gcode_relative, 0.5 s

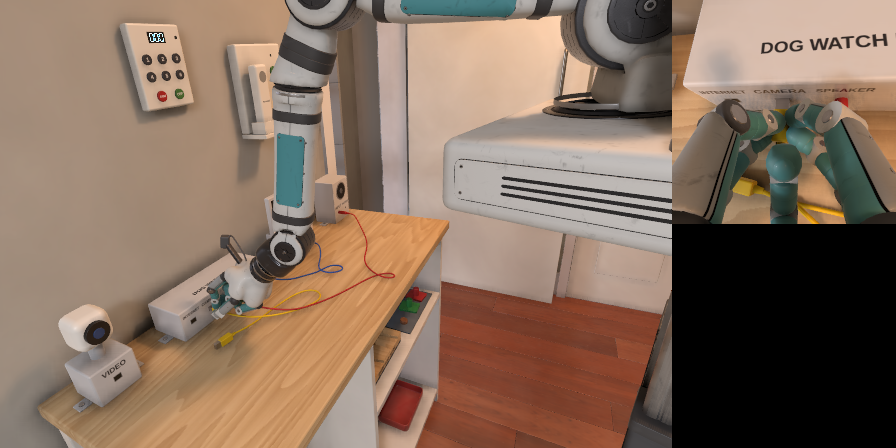R 645 282 44, 66 35 -66, -37 -62 -69, 13, tips 0 -12 144, 15 -5 147, 8 6 142, 13 -17 94, -15 -7 147. Base. Camera -38 570 512, 67 -63 -39, -71 -70 -9

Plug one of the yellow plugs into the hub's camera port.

G91 G1 X9.9 Y2.5 Z-0.2 A0.0 B0.0 C0.0 S14.4
M100 (thumb) 0.0 -5.2 5.0
